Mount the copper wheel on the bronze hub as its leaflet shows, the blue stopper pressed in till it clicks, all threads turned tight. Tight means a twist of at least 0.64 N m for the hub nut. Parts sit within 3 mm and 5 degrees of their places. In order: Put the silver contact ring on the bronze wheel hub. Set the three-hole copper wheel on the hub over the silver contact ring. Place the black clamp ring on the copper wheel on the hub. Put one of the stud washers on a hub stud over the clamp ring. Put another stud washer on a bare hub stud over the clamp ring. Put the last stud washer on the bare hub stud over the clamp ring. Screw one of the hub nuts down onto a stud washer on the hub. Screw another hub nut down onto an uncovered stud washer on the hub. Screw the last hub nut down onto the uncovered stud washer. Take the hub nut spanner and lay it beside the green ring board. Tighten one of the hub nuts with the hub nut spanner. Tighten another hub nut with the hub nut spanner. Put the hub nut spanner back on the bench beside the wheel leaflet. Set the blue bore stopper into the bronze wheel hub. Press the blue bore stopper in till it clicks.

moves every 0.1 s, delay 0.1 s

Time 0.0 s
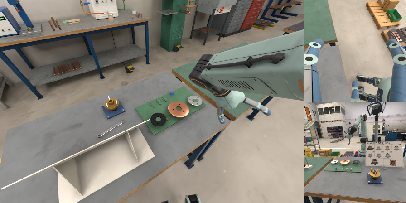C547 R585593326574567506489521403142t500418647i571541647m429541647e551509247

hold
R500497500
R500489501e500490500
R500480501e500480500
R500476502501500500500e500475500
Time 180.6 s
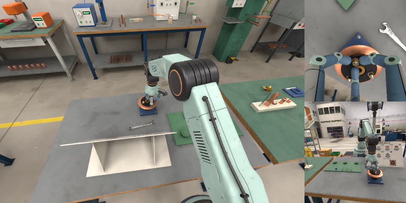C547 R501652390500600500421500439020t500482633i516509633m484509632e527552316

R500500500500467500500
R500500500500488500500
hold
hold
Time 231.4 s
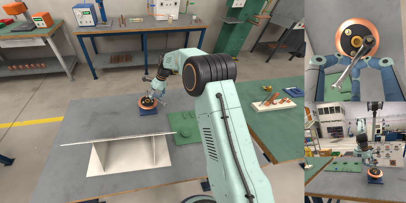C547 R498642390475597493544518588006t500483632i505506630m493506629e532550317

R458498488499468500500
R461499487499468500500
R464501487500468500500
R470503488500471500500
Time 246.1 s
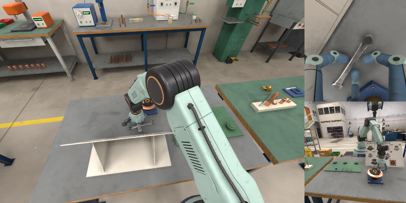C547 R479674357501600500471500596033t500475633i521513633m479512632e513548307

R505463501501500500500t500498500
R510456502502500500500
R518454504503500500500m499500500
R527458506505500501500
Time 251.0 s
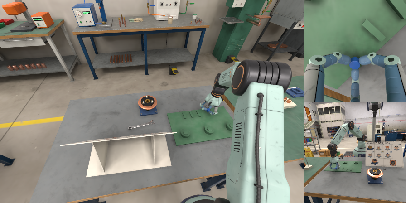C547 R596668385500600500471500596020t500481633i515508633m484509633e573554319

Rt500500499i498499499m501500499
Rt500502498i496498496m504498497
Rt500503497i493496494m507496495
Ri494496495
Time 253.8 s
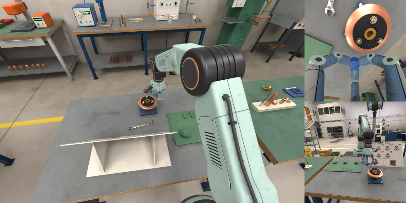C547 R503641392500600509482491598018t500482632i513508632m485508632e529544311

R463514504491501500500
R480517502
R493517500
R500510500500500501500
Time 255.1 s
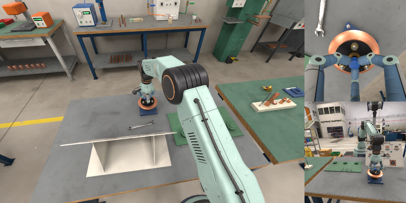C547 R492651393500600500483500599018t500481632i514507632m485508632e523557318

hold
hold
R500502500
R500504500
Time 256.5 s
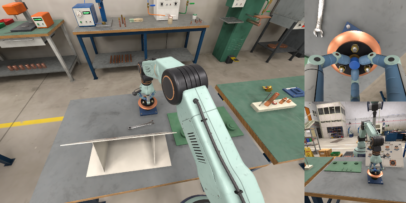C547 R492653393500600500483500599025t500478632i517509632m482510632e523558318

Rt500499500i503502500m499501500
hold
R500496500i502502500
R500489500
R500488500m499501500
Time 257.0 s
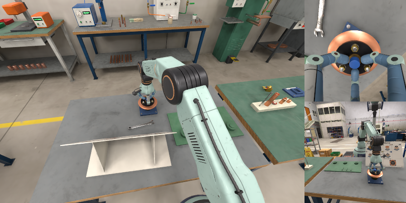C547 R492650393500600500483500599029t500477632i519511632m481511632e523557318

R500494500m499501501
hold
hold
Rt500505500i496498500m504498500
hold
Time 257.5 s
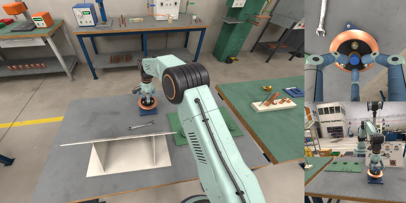C547 R492649393500600500483500599030t500477632i520511632m480512633e523556317

Ri496497500m505497500
Rt500503500i496497500m504497500
Rt500503500i496497500m504497500
Rt500503500i496498500m505498500
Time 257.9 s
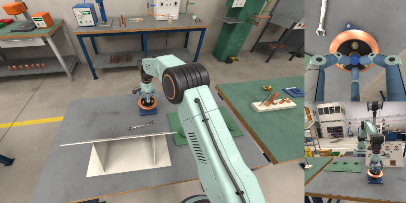C547 R492649393500600500483500599018t500483632i515508633m485508633e523556317

Rt500504500i496498500m505498500
Rt500504500i496498500m505498500
Rt500504500i496498500m505497500
Rt500504500i496498500m504497500
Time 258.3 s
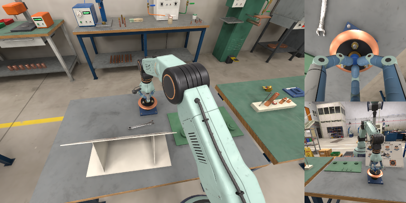C547 R492649393500600500483500599008t500487632i510506633m491506633e523556317

Rt500504500i496498500m505497500
Rt500504500i496497500
Rt500505500i496498499
R500504500t500505500i496498499
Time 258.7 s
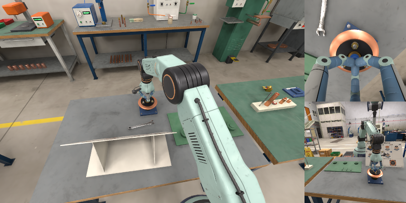C547 R492649393500600500483500599000t500491633i507504634m494503634e523556317

R500508500t500502498i495498497m505497496
R500510500t500502497i495497496m506497496
R501514499t500506496i490494493m510494493
R501517499t500510493i486492489m515492489
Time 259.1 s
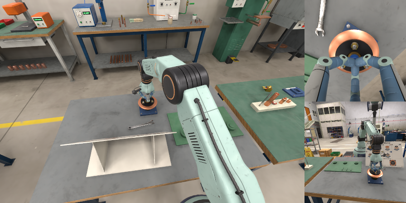C547 R492650394499600501483499599000t500492632i507503633m494503633e523557318

R501519498t500510493i484492488m516491488
R500519498
Rt500509495i485492490m515491490
hold
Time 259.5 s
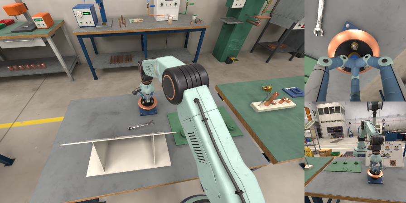C547 R492651394499600502483498599000t500494630i506503631m495503631e522557319

hold
R500510498t500507496i488493492m512493492
R500503498t500497499i498499497m501499497
R500499498t500486503i510506501m489506501
R500497499t500483502i515508501m485509501
R500495500i513508502
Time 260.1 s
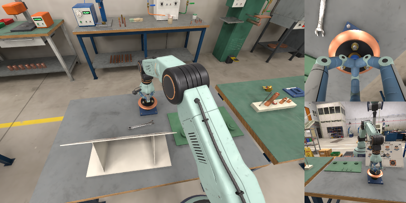C547 R493650393500600500483500599008t500486632i510505631m490505631e523556317

hold
R500498500
hold
hold
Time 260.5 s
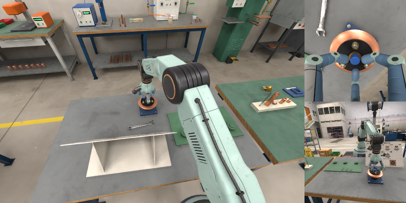C547 R493649393500600500483500599031t500476633i520512633m480512632e523556317

R500502500
R500504500
R500505500
R500507500
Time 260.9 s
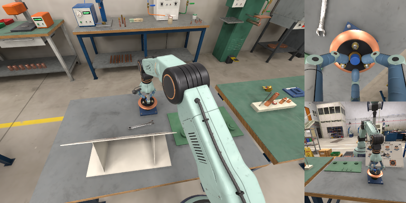C547 R493650393500600500483500599031t500476633i520512633m480512632e523556318

R500510500
hold
R500503500
hold
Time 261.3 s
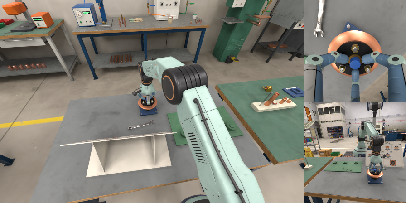C547 R493653393500600500483500599031t500476633i520512633m480512632e523557318

hold
Rt500506500i496497500m504497500
hold
Rt500506500i496497500
Rt500504500i495498500m504498500
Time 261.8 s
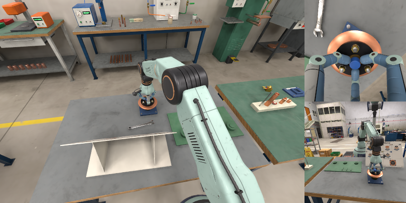C547 R493653393500600500483500599022t500482633i517509633m483510632e523557318

Rt500498500i495498500m504498501
Ri495498500m500500501
Rt500501498i498499498m502499498
Rt500505498i495497496m505497496
Rt500506497i494497494m506496495
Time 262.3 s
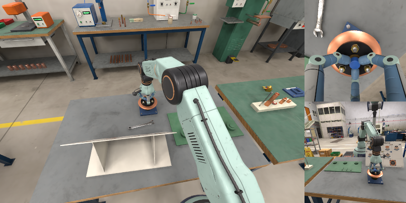C547 R492653393500600500483500599019t500482632i514508633m484509632e523557318

Rt500503499i496498497m504498498
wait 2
R501498500m504498498
R501496500
Ri495498497
Rt500503498i494497496m505497497
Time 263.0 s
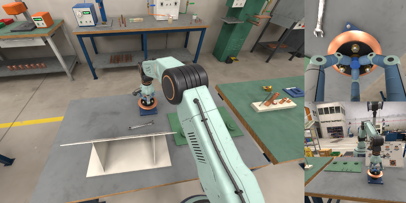C547 R493652393500600500483500599019t500482632i515508633m485509633e523557318

Rt500504497m506497496
R500498500
Rt500503498i495498497m504498497
Rt500501499i498499499m501499499
Rt500499500i501501500m499501500
Rt500497500i503502500m497502500
Rt500495500i505503500m496503500
Rt500492500i507504499m494504500
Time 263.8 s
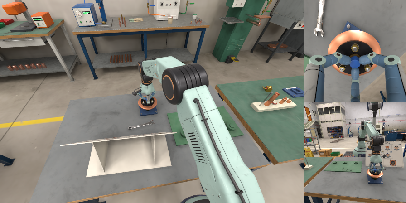C547 R493652393500600500483499599023t500480632i517509633m483510633e523557318

Rt500494500m495503500
Rt500497500
Ri501501500
Rm499500500
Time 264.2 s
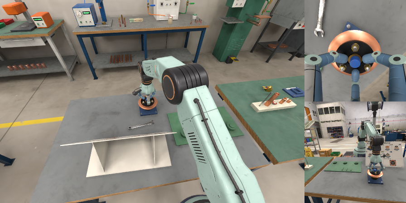C547 R493652393500600500483500599036t500474633i523513632m478514633e523557318

R500498500
R500490500
R500481500
R501473498
R502468495502500501500
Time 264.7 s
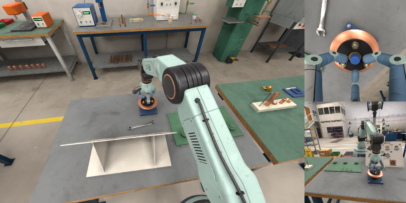C547 R493646393500600500483500599036t500474633i522513632m477513633e524554316

R504466489506500502500
R507464482510500504500
R510464474514500506500
R513464468518500507500
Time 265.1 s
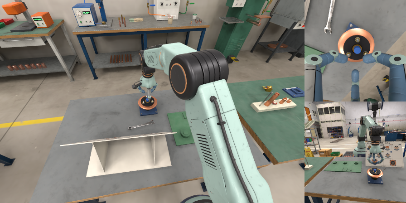C547 R495631387495599512483487598036t500474633i522513632m477513633e530534302

R513467467518500507500
R511470469516500506500
R508478477512500505500
R506485485508500503500
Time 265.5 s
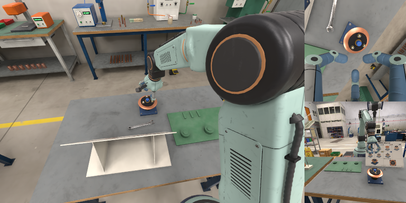C547 R500617375485592537486461591036t500474633i522513632m477513633e539517279

R504494493504500501500
R501498498
hold
hold
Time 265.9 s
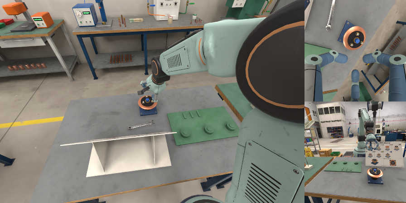C547 R501614372483589543487455588036t500474633i522513632m477513633e540516276

hold
hold
hold
hold
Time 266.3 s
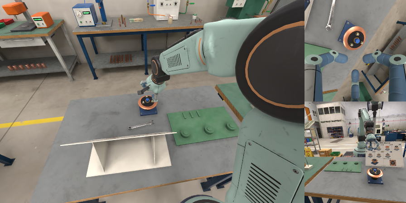C547 R501614372483589542487455589036t500474633i522513632m477513633e540516276

hold
hold
hold
hold
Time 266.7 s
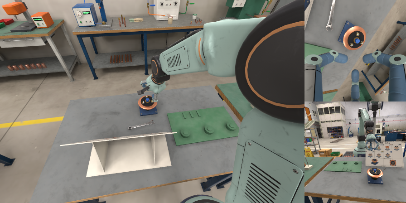C547 R501614372483589542487455589036t500474633i522513632m477513633e540516276

done
